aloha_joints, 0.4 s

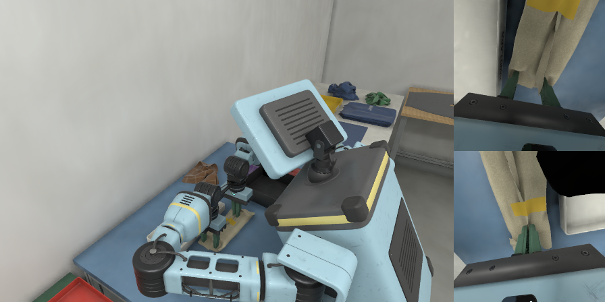R joints 137 22 -107 112 102 -74 -4, 426 -53 31, -2 2 -100, 100 0 -2, 3. L joints 120 32 -92 114 90 -88 -8, 438 105 14, -1 1 -100, -100 0 1, 42. Torso joints 363. Base. Camera -28 707 821, 47 -72 -50, -84 -54 -1
[2.099, 0.562, -1.608, 1.997, 1.568, -1.544, -0.139, 0.38, 2.384, 0.389, -1.872, 1.956, 1.772, -1.284, -0.071, 0.02, 0.363, 0.000, 0.000, 0.000]

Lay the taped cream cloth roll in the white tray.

[2.096, 0.562, -1.610, 1.998, 1.562, -1.540, -0.137, 0.34, 2.382, 0.389, -1.875, 1.956, 1.769, -1.282, -0.071, 0.04, 0.363, 0.000, 0.000, 0.000]
